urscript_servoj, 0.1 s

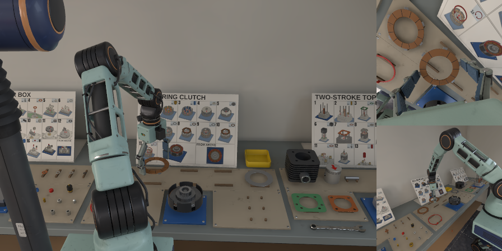R joints -23 43 -29 95 26 49 -74, 563 20 70, 1 0 -100, 83 -55 1, 120. Torso joints 364. Base. Camera -544 -196 824, 88 7 -47, 7 -100 -2
servoj([-0.3968, 0.7526, -0.5073, 1.6512, 0.4621, 0.8503, -1.2889])
rq_move(33)
set_torso([0.364])
set_base([0.000, 0.000, 0.0000])

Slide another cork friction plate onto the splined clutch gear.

servoj([-0.4388, 0.6565, -0.6140, 1.7811, 0.4963, 0.8584, -1.1857])
rq_move(38)
set_base([0.000, 0.000, -0.0001])
